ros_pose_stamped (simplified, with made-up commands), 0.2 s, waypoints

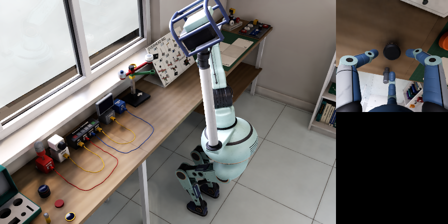R 322 -461 86, 0 0 -100, -25 -97 0, 70, tips 0 -43 146, 38 21 146, -37 22 146. Base. Camera -617 1392 1309, 43 -64 -63, -83 -56 0
pose: {position: {x: 0.3218, y: -0.4606, z: 0.0858}, orientation: {x: 0.992, y: -0.124, z: -0.002, w: 0.001}}
gripper: {position: 0.0702}
thumb: {thumb_x: 0.0000, thumb_y: -0.0429, thumb_z: 0.1462}
index: {index_x: 0.0376, index_y: 0.0214, index_z: 0.1465}
middle: {middle_x: -0.0372, middle_y: 0.0217, middle_z: 0.1463}
base: {forward: 0.0000, left: 0.0000, turn_left: 0.000}

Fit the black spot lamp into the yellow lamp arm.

pose: {position: {x: 0.3226, y: -0.4600, z: 0.0798}, orientation: {x: 0.992, y: -0.123, z: -0.002, w: 0.001}}
gripper: {position: 0.0706}
index: {index_x: 0.0384, index_y: 0.0221, index_z: 0.1465}
middle: {middle_x: -0.0375, middle_y: 0.0218, middle_z: 0.1463}
